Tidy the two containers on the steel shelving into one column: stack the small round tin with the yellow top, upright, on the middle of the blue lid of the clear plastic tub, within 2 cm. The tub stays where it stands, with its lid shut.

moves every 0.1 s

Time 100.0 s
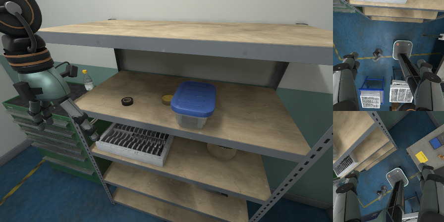C536 R594551261503593536566526429126t500425646i512574647m488574647e619528172 L438559313500600500595500470126t500575645i512426647m488426647e395491247

R499499499 L499499499t500499500i500501500m500501500
L499500501501501499500t500491500i500509500m500509500
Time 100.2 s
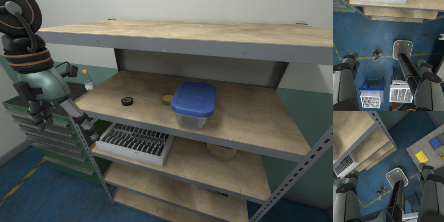C536 R594551261503593536566525429126t500425646i512574647m488574647e618528172 L438559313500600500595500470126t500575646i512427647m488427647e395491247

L499501503502502496500t500488500i500512500m500512500
L499503509503505493500t500489500i500511500m500511500
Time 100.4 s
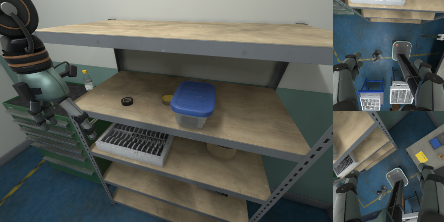C536 R594551261503593536566526429126t500425646i512574647m488574647e618528172 L438559314504600502595497468113t500566646i512436647m488436647e392493248

L499504516505507489500t500495501i500502501m500502501
L500507526508510485500t500483502i500513502m500513502
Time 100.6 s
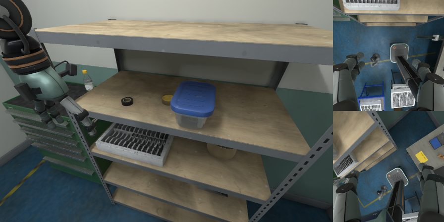C536 R594551261503593536566526429126t500425646i512574647m488574647e618528172 L439560318512599505592490462109t500563646i512437647m488437647e385498251

L501510534511513483500t500501500i500503500m500503500
L503512541513515482500t500501499i500502499m500502499
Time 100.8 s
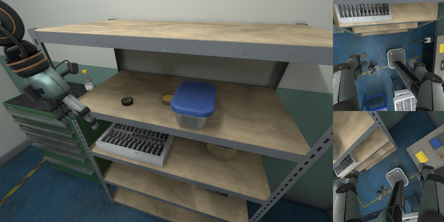C536 R594551261503593536566526429126t500425646i512574647m488574647e619528172 L440562325525596511586483452096t500557647i512444648m488444648e375512258

L507514546514516482500t500502499i500499499m500499499
L512515548515517481500t500482501i500513501m500513501
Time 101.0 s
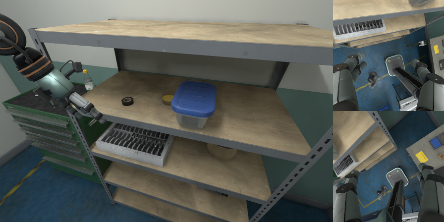C536 R594551261503593536566526429126t500425646i512574647m488574647e619528172 L442565336540590516577477441100t500559646i512442647m488442647e369528266

L515516548516516481500t500497500i500502500m500502500
L517515547517515481500t500504499i500497499m500497499
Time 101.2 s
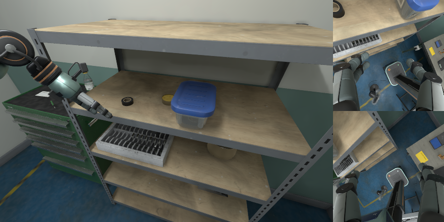C536 R594551261503593536566526429126t500425646i512574647m488574647e619528172 L445568346554581521566474429086t500551647i512448648m488448648e366545274

L518515545518513482500
L518514544518511483500
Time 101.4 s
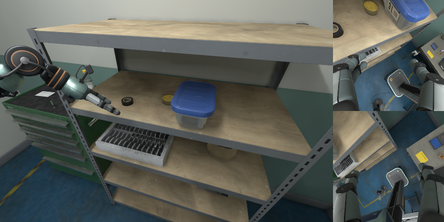C537 R594551261503593536566525429126t500425646i512574647m488574647e619528172 L449572355566571525556475421100t500559646i512442647m488442647e368558280

L520513545519509484500
L523514548520507485500
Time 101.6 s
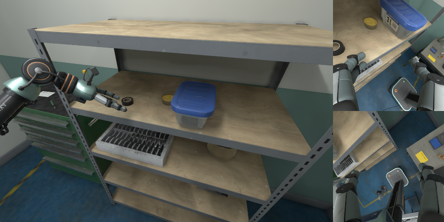C536 R594551261503593536566525429126t500425646i512574647m488574647e619528172 L454574365576559529548481414102t500560646i512441647m488441647e374574287

L525514549519505488500
R501500499 L527513549517503491500
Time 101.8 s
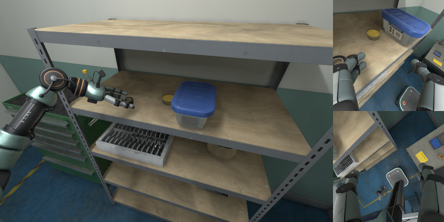C536 R594551261503593536566525429126t500425646i512574647m488574647e619528172 L459577376581548533543488411102t500560646i512441647m488441647e383587292

L530512548514501494500
L531510546511500498500
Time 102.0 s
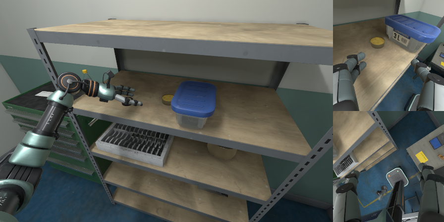C537 R594551261503593536566525429126t500425646i512574647m488574647e619528172 L465580386583542536542495410102t500560646i512441647m488441647e395597299

L533508546509499501500
L533506545506499504500
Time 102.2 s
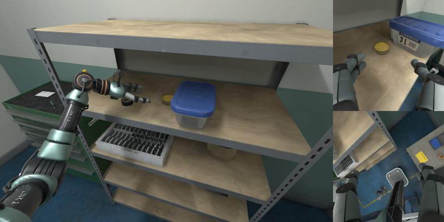C537 R594551261503593536566525429126t500425646i512574647m488574647e619529172 L472581396583541539542501409102t500560646i512441647m488441647e408600306

L532504541504500505500
L529503537503500504500
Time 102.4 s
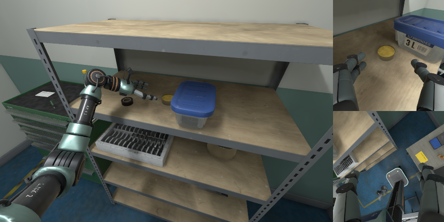C537 R594551261503593536566525429126t500425646i512574647m488574647e618529172 L479583404581543539541504409102t500560646i512441647m488441647e420599312

L523502530503500503500
L516501522503500502500
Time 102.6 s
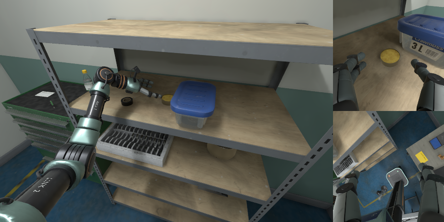C537 R594551261503593536566525429126t500425646i512574647m488574647e618529171 L484583410581544539541507409102t500560646i512441647m488441647e427595316

L510500514
L505500507
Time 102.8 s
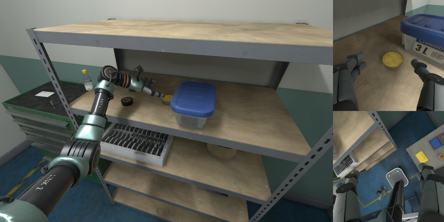C537 R594551261503593536566526429126t500425646i512574647m488574647e618529171 L486584413581544540541508409102t500560646i512441647m488441647e431593318

L501499503501500500500
hold
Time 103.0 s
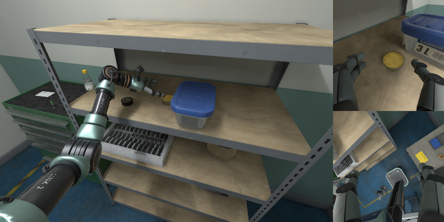C537 R594551261503593536566526429126t500425646i512574647m488574647e618529172 L486584414581544540541509409102t500560646i512441647m488441647e432592319

hold
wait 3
L498498498
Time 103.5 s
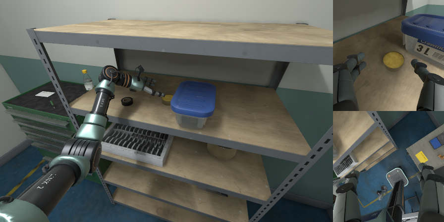C537 R594551261503593536566526429126t500425646i512574647m488574647e618529172 L486584414581544540541509409102t500560646i512441647m488441647e432592319

hold
hold
hold
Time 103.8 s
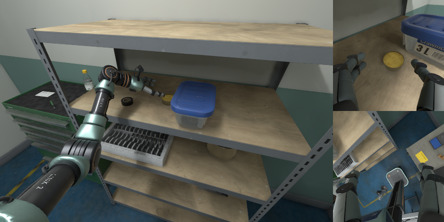C537 R594551261503593536566526429126t500425646i512574647m488574647e618529172 L486583414581544540541509409102t500560646i512441647m488441647e432592319

L504499498
L511501497
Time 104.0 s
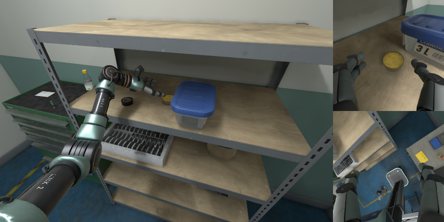C537 R594551261503593536566525429126t500425646i512574647m488574647e619529172 L487583413581543540541508409102t500560646i512441647m488441647e432593319

L520508498
L525515500
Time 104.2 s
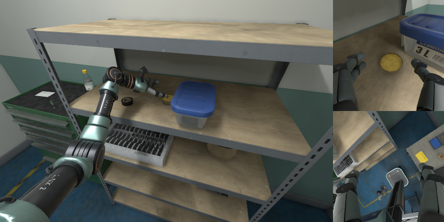C537 R594551261503593536566525429126t500425646i512574647m488574647e619529172 L491586413581543540541509409102t500560646i512441647m488441647e434594318

L524523502500499500500
L519526504t500498500
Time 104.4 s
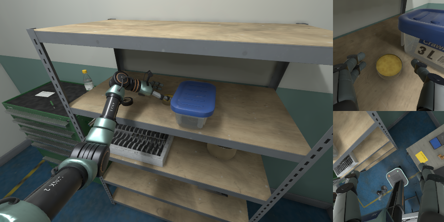C537 R594551261503593536566526429126t500425646i512574647m488574647e618529172 L496591414580544541541508409102t500560646i512441647m488441647e438595318

L512524504t500493500i500504500m500504500
L508519502t500495500
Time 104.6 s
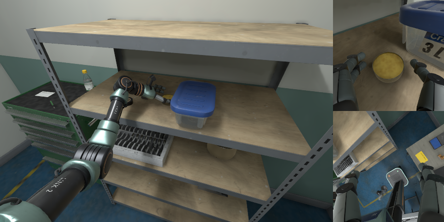C537 R594551261503593536566526429126t500425646i512574647m488574647e618529172 L499596415580544541541508409097t500557646i512443647m488443647e440596317

L503513500i500505500m500505500
L501508500t500499500i500504500m500504500
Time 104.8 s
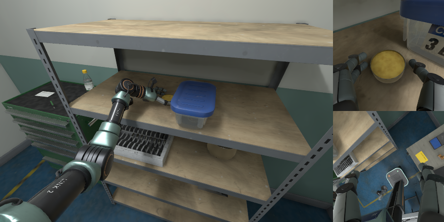C537 R594551261503593536566526429126t500425646i512574647m488574647e618529172 L500598415580544541541509409093t500555646i512445646m488445646e441597316

Lt500502500i500501500m500501500
Lt500496500i500505500m500505500
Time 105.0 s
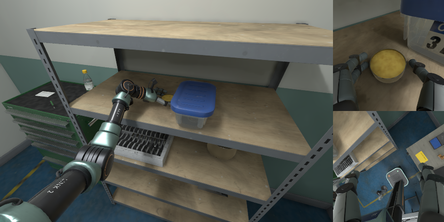C537 R594551261503593536566526429126t500425646i512574647m488574647e618529172 L500599415580544541541508409092t500556646i512447646m488447646e441598316

Lt500499500i500501500m500501500
Lt500490499i500509500m500509500
Lt500490500i500512500m500512500
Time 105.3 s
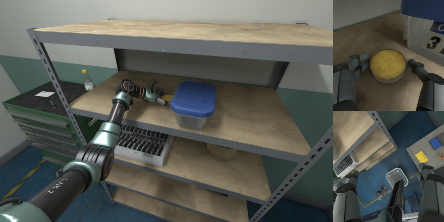C537 R594551261503593536566526429126t500425646i512574647m488574647e618529172 L500599415580544541541508409087t500553646i512449646m488449646e441597316

Lt500490500i500512500m500512500
Lt500493500i500505500m500505500
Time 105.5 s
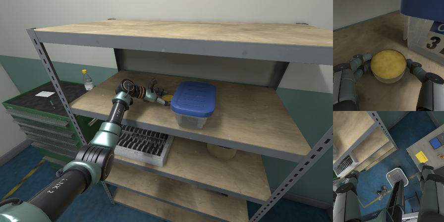C537 R594551261503593536566526429126t500425646i512574647m488574647e618529172 L500599415580544541541509409073t500546646i512457646m488456647e441597316

Lt500503500m500502500
Lt500497500i500504500m500507500
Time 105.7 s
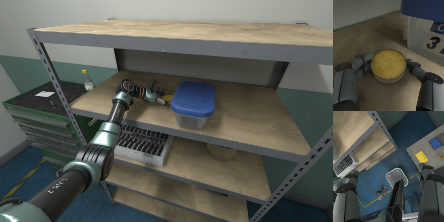C537 R594551261503593536566526429126t500425646i512574647m488574647e618529172 L500599415580544541541509409072t500546646i512459646m488455647e441597316

Lt500490499i500510499m500513499
Lt500486499i500511499m500513499
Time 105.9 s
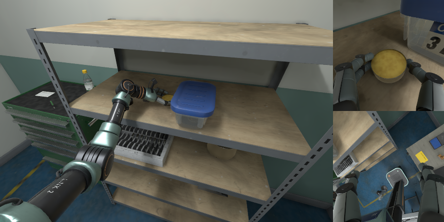C537 R594551261503593536566526429126t500425646i512574647m488574647e618529172 L500599415580544541541509409070t500547646i512462646m488457647e441597316

Lt500482498i500513498m500517498
Lt500482498i500509499m500519498
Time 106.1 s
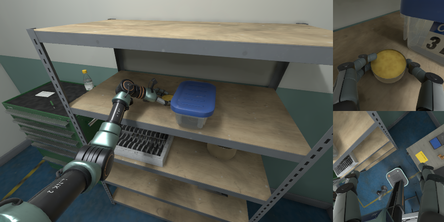C537 R594551261503593536566526429126t500425646i512574647m488574647e618529172 L500599415580544541541509409065t500545645i512468646m488457647e441597317

Lt500481498m500521498
Lt500483498i500501500m500520498
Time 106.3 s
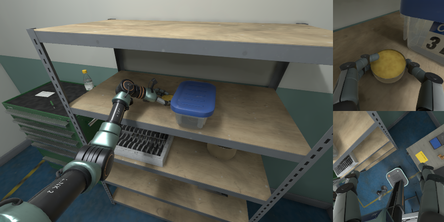C537 R594551261503593536566526429126t500425646i512574647m488574647e618529172 L500599416580543541541509409062t500544645i512473645m488456647e441597317

Lt500486499i500498501m500518498
L499497498t500489499i500495501m500516498
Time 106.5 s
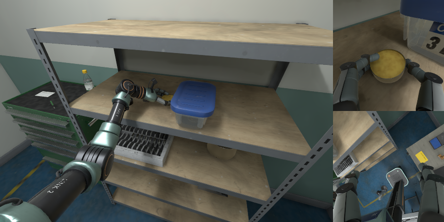C537 R594551261503593536566526429126t500425646i512574647m488574647e618529172 L500599415580543541541509409063t500543645i512472645m488456647e441598317

L498494496t500491499
L497486492t500492499i500495501m500515499
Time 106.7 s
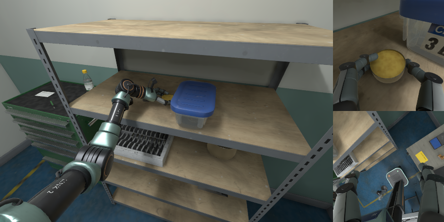C537 R594551261503593536566525429126t500425646i512574647m488574647e618529171 L499598415580544541542508409065t500544645i512469646m488455647e441598316

L494476487i500502500m500516499
L492467483t500488499i500505499m500518498
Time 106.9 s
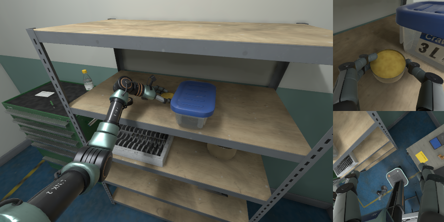C537 R594551261503593536566525429126t500425646i512574647m488574647e618529171 L498593412580544541542509409065t500544645i512469646m488456647e440598316

L489460479t500486499i500507499m500520498
L489457476500500500500m500519498
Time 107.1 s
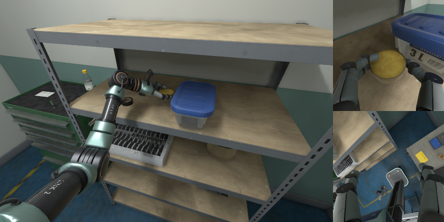C537 R594551261503593536566526429126t500425646i512574647m488574647e618529172 L496584408580544541542509410063t500544645i512473645m488456647e438599316

L489458474500499500500t500487499i500502500m500518498
L493458472500498500500t500489499i500499500m500516498
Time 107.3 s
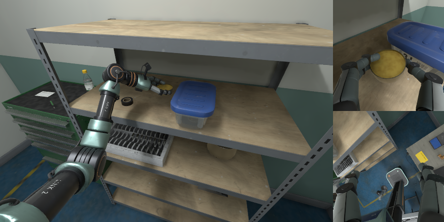C537 R594551261503593536566526429126t500425646i512574647m488574647e619529172 L494576402579544542543509410062t500544645i512474645m488456647e435598316

L499461471500496500500t500491500i500496501m500515499
L513467473500495500500t500493500i500495501m500514499
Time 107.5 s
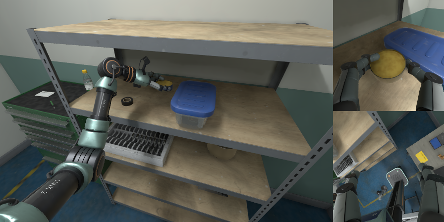C537 R594551261503593536566525429126t500425646i512574647m488574647e619529172 L495568397578544545546509412063t500544646i512472646m488456647e434598316

L530477476500494500500t500494500m500513499
L543488481500494500500t500492500i500499500m500514499
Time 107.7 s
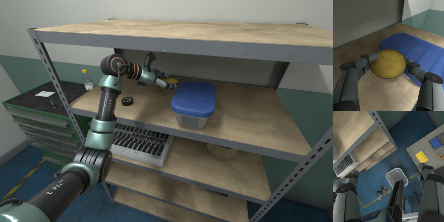C537 R594551261503593536566525429126t500425646i512574647m488574647e619529172 L502564393576544548550509414065t500545646i512470646m488456647e440599316

L548497485500495500500t500488499i500503499m500517498
L546502487500497500500t500485499i500505499m500519498
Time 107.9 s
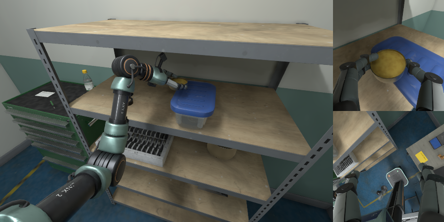C537 R594551261503593536566525429126t500425646i512574647m488574647e618528172 L511564390574544551553509415064t500544646i512471646m488456647e450600314

L541504487t500485498i500505499
L534506487500499500500
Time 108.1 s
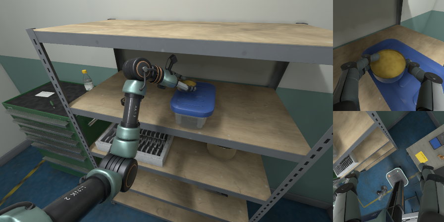C537 R594551261503593536566525429126t500425646i512574647m488574647e618528171 L520566387574544551553509416062t500544646i512474645m488456647e459602311

L525506488t500488499i500501500m500517498
L517504490t500490499i500498500m500516498
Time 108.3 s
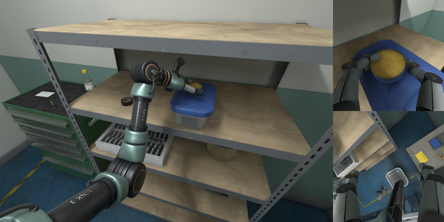C537 R594551261503593536566526429126t500425646i512574647m488574647e618529172 L525567385573544552554509416062t500543646i512474645m488455647e466603308

L510503493t500493500i500496501m500514499
L505502496t500495500i500495501m500513499
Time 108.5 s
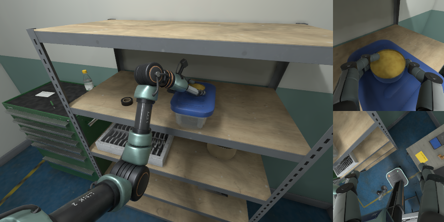C536 R594551261503593536566526429126t500425646i512574647m488574647e618529172 L527568384573544552554509416063t500544646i512472646m488455647e469603306

hold
Lt500492499i500499500m500515499
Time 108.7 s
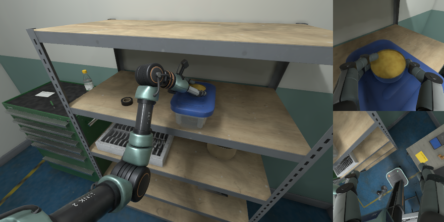C537 R594551261503593536566526429126t500425646i512574647m488574647e618529172 L528568384573544552554509416065t500545646i512470646m488456647e470604306

Lt500487498i500503499m500518498
Lt500485498i500505499m500519498
L498499498i500505499
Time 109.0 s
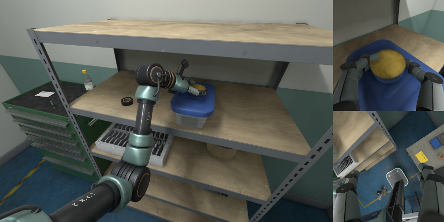C537 R594551261503593536566526429126t500425646i512574647m488574647e618529172 L528568384573544552554509416062t500544645i512473645m488456647e470604306

L498501498t500487499i500502500m500518498
L498503499t500490499i500499500m500516498
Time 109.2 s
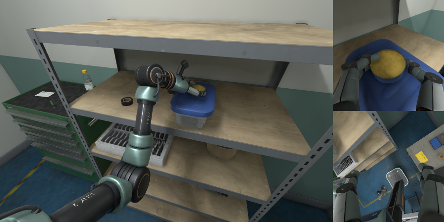C537 R594551261503593536566526429126t500425646i512574647m488574647e618529172 L527569384573544552554509416062t500544645i512474645m488456647e470604306

L499503499t500492500i500496501m500514499
L499502499t500494500i500495501m500513499
